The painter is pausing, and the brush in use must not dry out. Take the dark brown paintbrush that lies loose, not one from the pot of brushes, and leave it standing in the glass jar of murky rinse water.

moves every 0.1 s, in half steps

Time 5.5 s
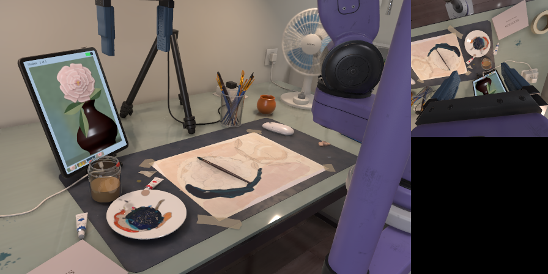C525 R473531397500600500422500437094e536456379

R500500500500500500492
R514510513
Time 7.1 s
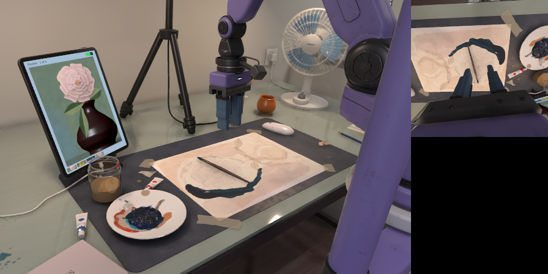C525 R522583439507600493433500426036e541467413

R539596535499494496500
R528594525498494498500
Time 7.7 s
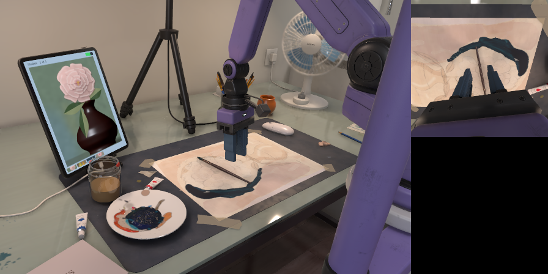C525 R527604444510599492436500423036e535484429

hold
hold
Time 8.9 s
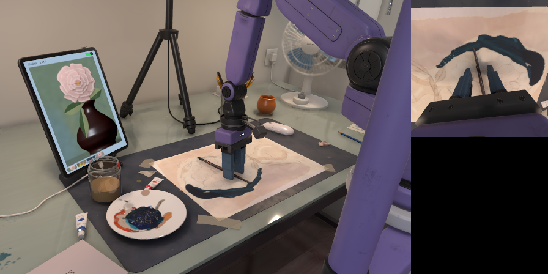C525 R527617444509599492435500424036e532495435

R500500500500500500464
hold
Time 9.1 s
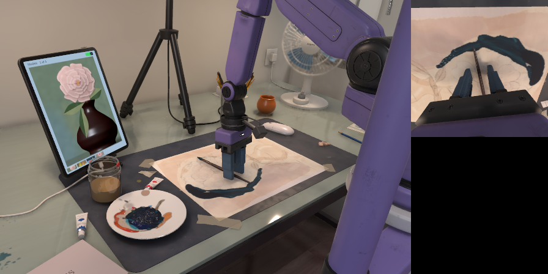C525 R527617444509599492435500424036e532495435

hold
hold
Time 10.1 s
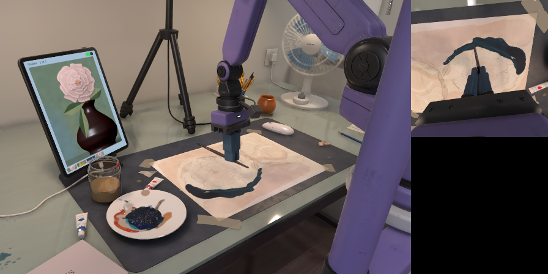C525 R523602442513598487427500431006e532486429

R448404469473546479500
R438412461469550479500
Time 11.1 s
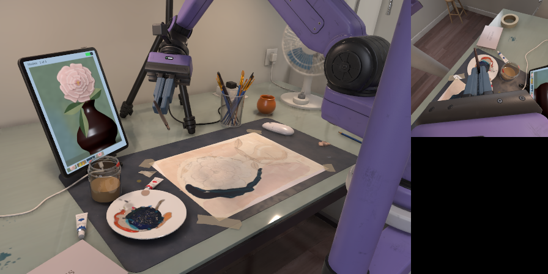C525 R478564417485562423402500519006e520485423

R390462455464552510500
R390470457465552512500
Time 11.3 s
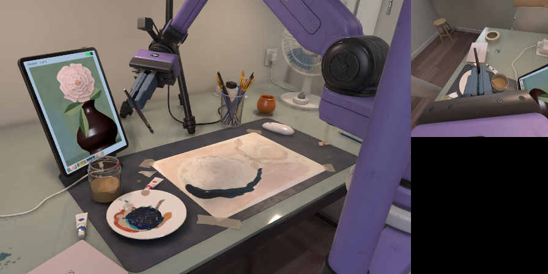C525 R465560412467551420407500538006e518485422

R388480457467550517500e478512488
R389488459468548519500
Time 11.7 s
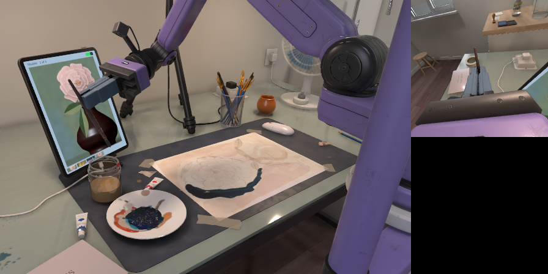C525 R443559404440530426423500563006e511489418

R462514486495508503500
R487506496
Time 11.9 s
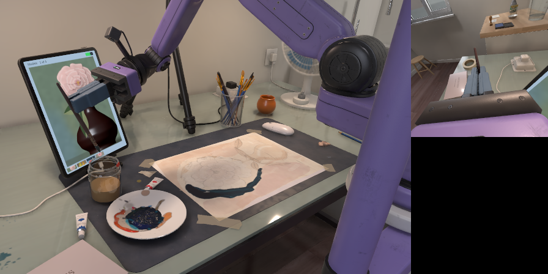C525 R440560403438529427424500565006e508491417

hold
hold
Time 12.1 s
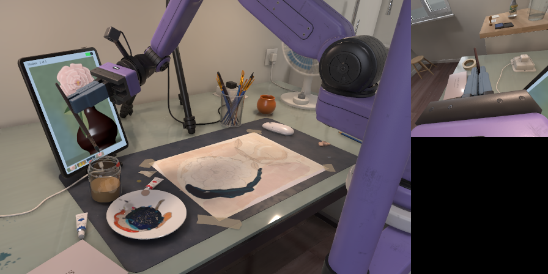C525 R440560403438529427424500565006e508491417

R505522505
R509546510
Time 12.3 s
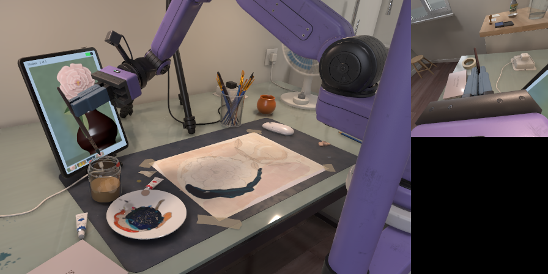C525 R441563404438529427424500565006e508492418

R510558512
R510560512
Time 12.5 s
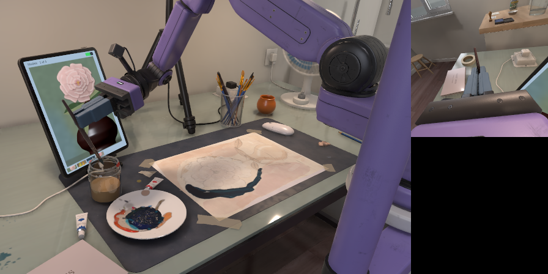C525 R442570405438529427424500565006e507497420

R510562512
R510560512
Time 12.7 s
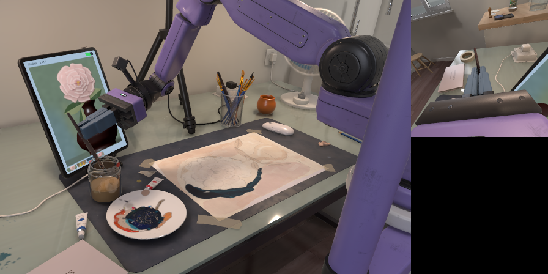C525 R443577406438529427424500565006e506503422

R509552510
R507542507
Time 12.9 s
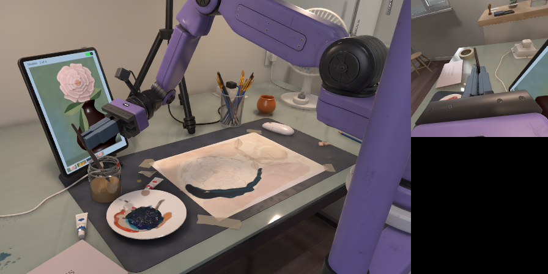C525 R444582407438529427424500565006e505508424

R505530505
R503520505
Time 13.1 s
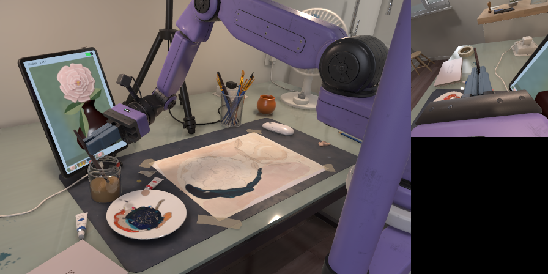C525 R444585408438529427424500565006e505511425

R502510502
hold
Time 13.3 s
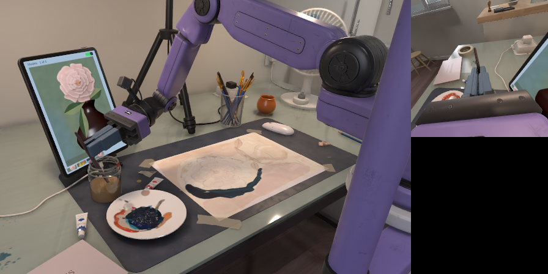C525 R445586408438529427424500565006e505512425

R500500500
hold
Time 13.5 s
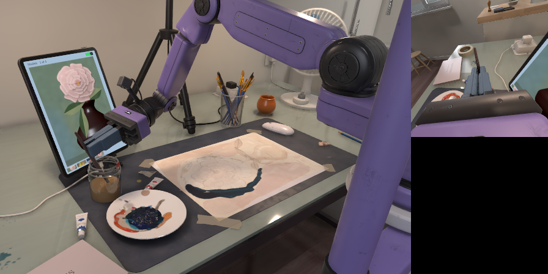C525 R445586408438529427424500565006e505512425

R500500500500500500529
hold
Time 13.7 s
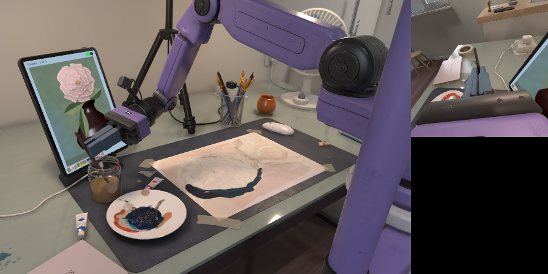C525 R445586408438529427424500565006e505512425

hold
hold
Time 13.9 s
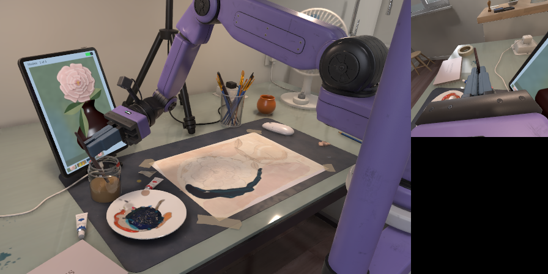C525 R445586408438529427424500565015e505512425

hold
hold
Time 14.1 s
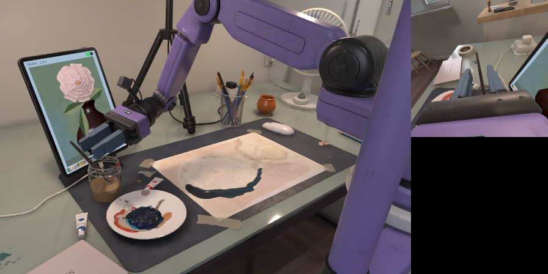C525 R445586408438529427424500565035e505512425

R502498502500500500510
R513492516
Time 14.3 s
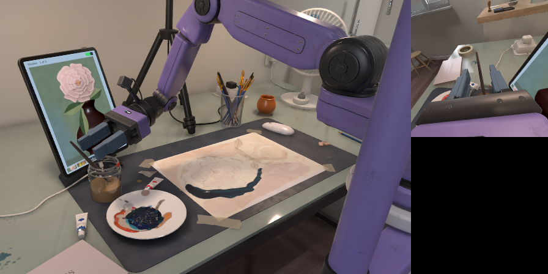C525 R445586408438529427424500565045e505512425

R529482533500500500516
R537466543
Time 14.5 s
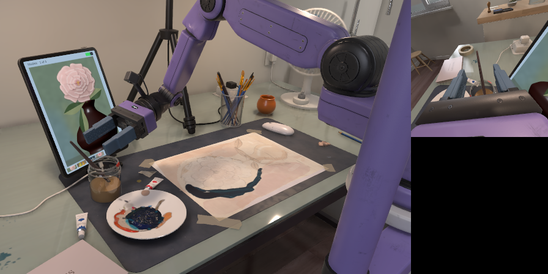C525 R449583413438529427424500565061e508510427

R539452545500500500516
R537442543
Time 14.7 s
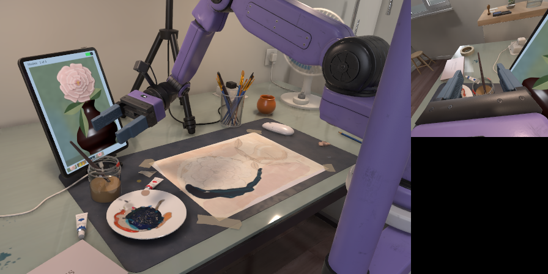C525 R453577418438529427424500565077e512506429

R532436538500500500517
R522440528
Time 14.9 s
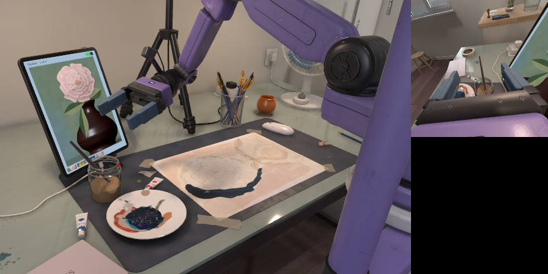C525 R456570422438529427424500565094e517501431

R515450519
R509472508
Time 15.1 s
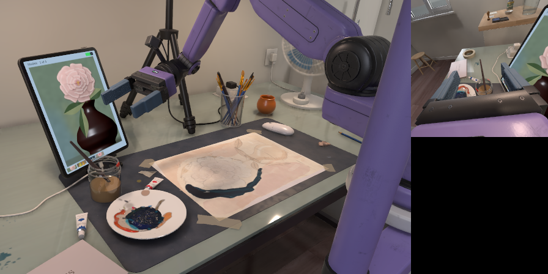C525 R458565423438529427424500565094e519497430

hold
hold
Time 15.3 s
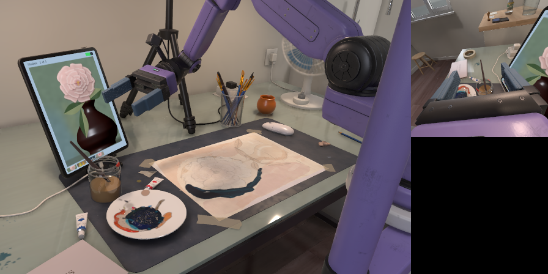C525 R458565423438529427424500565094e520496430

R498500500
hold
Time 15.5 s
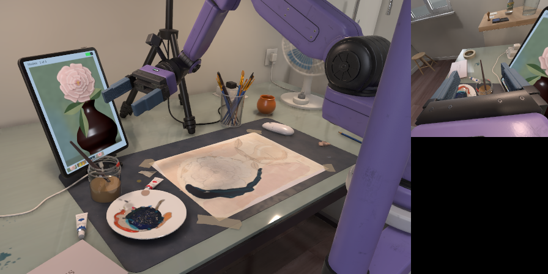C525 R458565423438529427424500565094e520496430

hold
hold
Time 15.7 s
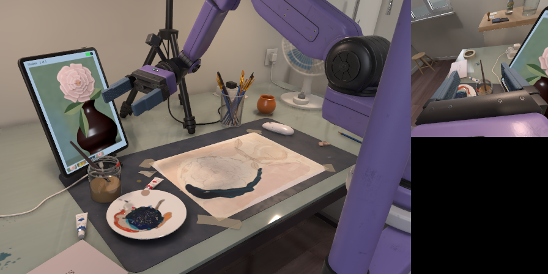C525 R458565423438529427424500565094e519496430

hold
hold
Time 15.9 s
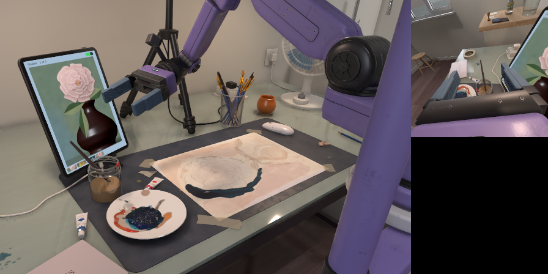C525 R458565423438529427424500565094e519496430

hold
hold
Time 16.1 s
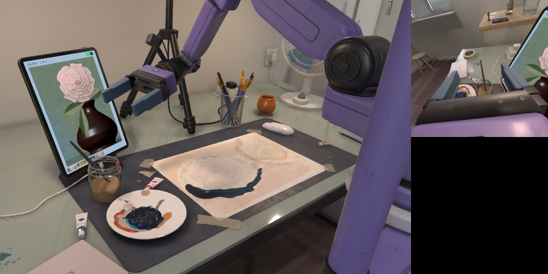C525 R458565423438529427424500565094e519496430

hold
hold
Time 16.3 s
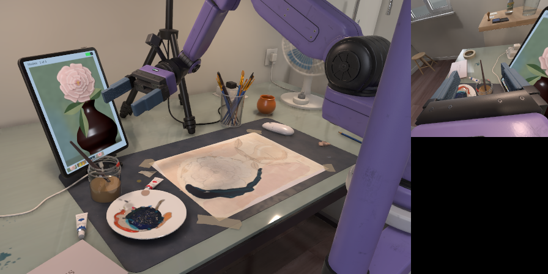C525 R458565423438529427424500565094e519496430

hold
hold
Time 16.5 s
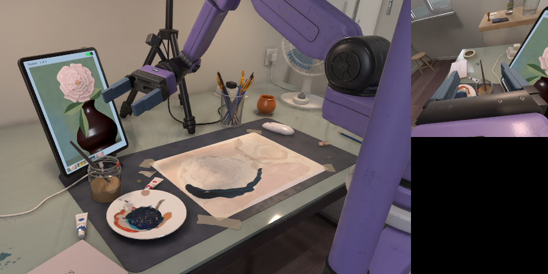C525 R458565423438529427424500565094e519496430

done
